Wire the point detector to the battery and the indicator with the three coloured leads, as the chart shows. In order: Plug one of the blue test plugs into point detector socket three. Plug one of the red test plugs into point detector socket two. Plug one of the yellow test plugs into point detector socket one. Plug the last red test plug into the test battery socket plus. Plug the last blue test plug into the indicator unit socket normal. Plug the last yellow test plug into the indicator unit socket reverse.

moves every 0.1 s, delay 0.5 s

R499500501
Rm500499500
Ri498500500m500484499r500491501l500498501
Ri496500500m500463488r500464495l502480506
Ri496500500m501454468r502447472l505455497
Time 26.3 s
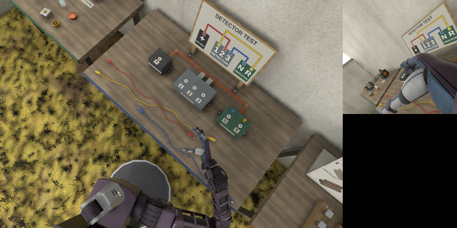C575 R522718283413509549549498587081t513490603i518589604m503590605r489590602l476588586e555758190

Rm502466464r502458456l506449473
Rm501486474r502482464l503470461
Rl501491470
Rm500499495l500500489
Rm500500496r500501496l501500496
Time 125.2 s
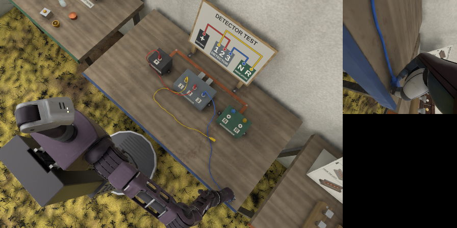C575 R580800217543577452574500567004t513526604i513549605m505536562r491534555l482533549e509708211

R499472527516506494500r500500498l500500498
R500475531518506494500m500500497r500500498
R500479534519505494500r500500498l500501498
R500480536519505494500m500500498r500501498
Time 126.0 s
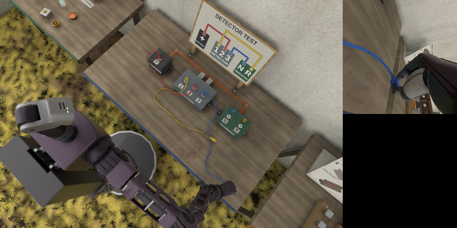C575 R580784231548583470579475557003t513527604i514549605m506536555r492534549l482533544e511697209

R500488541520502500500
R499489541521502501500
R500489541520502503500
R499490542520501504500
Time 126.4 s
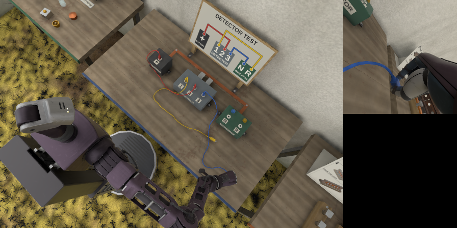C575 R580778248551585490580457542003t513527604i514549605m506537554r492535548l482534543e511698210

R499490541519501506500
R499491540519501507500
R499491540518502508500
R499492539517502509500
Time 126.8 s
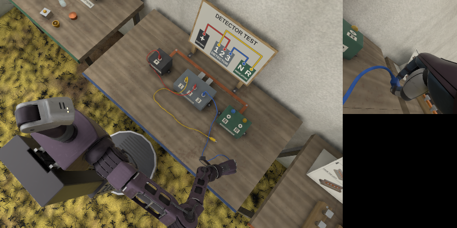C575 R581773265551585513581448526004t513527604i514548605m506537553r492535547l482535543e512703211

R499492538517502511500
R499493537517502512500
R500495537516503512500
R501496536515504512500
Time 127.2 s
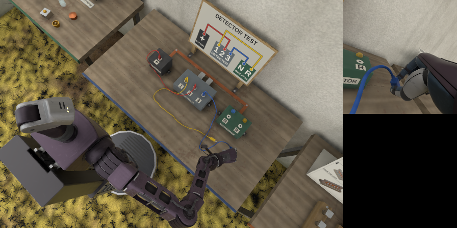C575 R581770281543583534586451511004t513527604i514548605m506537553r492535547l482535543e512709215

R501497535515504513500e506512521
R501498535515504513500e506511523
R502500535514505513500
R503502534513505514500
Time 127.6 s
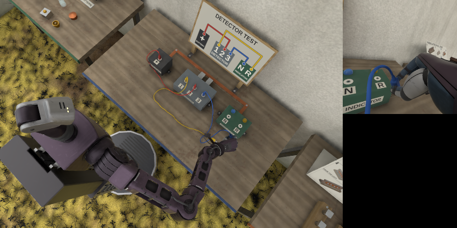C575 R580767297532579552593464498004t513527604i514548605m506537553r492535547l482535543e514715221

R504505532512505513500
R506507529510504510500t503510498i501491497r500501499
R505506521506503506500
R502503510
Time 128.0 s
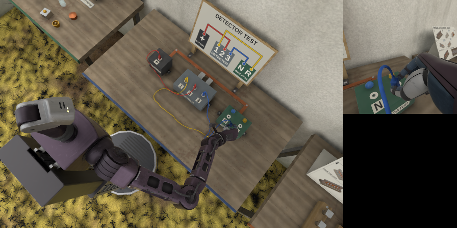C575 R581766312522572566598483486004t513527604i514548605m506537553r492535547l482535543e516721230

Rt499510497i501489496
hold
hold
hold
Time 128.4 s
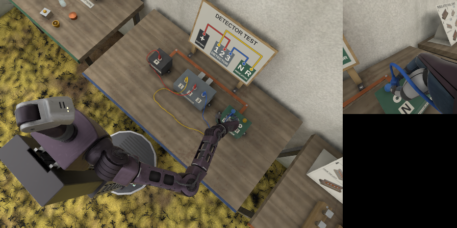C575 R584769323516564575598500480004t514527604i514549605m506537553r492536547l482535543e517726241

hold
hold
R498499500
hold
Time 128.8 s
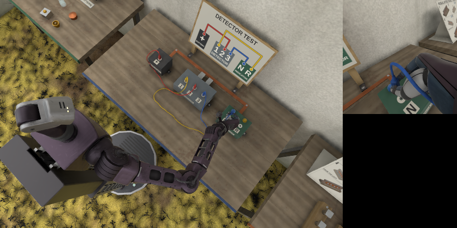C575 R584769324516564575598500479003t512527604i513549605m506537553r492536547l482535543e517726242

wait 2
R499506499500500499500
R500512498
R499514499500500499500
R500511500
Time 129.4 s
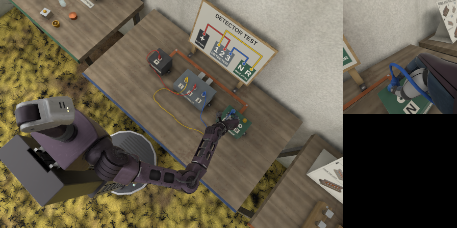C575 R584769324516564575598500479003t512527604i513549605m506537553r492536547l482535543e517726241

R499509500
R499508500
R499507500
R499507500
R498505500
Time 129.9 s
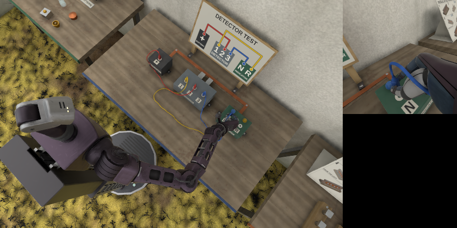C575 R584773323517564575598499479003t512527604i513549605m506537553r492536547l482535543e516729243

hold
hold
hold
R499503501t501513496i502486495
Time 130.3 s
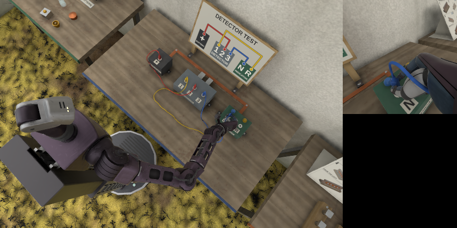C575 R584777323517564575598499479003t512527604i513549605m506537553r492536547l482535543e515731244

R499504501t502521492i504479491r500500501l500500501
R499506500t503524490i505476488
R499507500499500500500t502525490i505476488
R499507500r499500499
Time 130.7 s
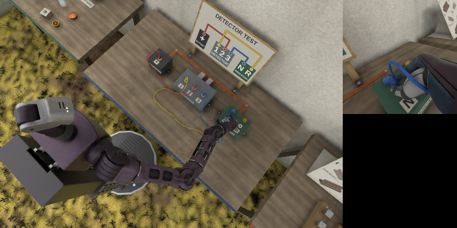C575 R584778323517564575598499479003t513527604i513549605m506537553r492536547l482535543e514731244

R499507501l500500499
R499508500
R499508500
hold
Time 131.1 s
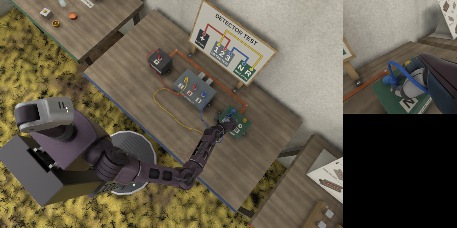C575 R584779323517564575598499479003t513527604i513548605m506537553r492536548l482535543e514732245

hold
R499503501t500519493i504481492
R499498500498500501500t499506498i501493498e504494497
R499495502491500502500t500499500i500501500e510485500
